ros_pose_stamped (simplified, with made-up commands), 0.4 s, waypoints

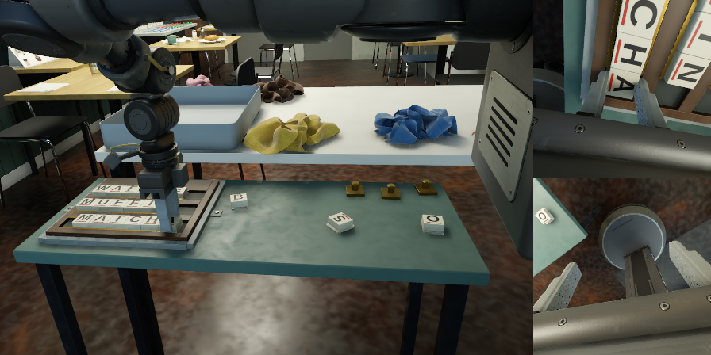R 322 -79 330, 0 0 -100, -26 -97 0, 110. L 325 645 35, 0 0 -100, 99 11 0, 33. Base. Camera -294 274 437, 87 24 -42, 25 -97 -5
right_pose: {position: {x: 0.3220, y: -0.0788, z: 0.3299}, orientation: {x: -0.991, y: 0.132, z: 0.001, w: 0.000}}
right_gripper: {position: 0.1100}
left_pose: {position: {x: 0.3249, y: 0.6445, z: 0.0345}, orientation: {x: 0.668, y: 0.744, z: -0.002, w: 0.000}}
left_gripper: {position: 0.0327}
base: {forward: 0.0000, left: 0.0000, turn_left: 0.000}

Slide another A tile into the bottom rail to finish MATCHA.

right_pose: {position: {x: 0.3220, y: -0.0780, z: 0.3300}, orientation: {x: -0.991, y: 0.132, z: 0.002, w: 0.000}}
left_pose: {position: {x: 0.3218, y: 0.6753, z: 0.0332}, orientation: {x: 0.668, y: 0.744, z: 0.000, w: 0.000}}
left_gripper: {position: 0.0005}
base: {forward: 0.0001, left: 0.0001, turn_left: 0.000}
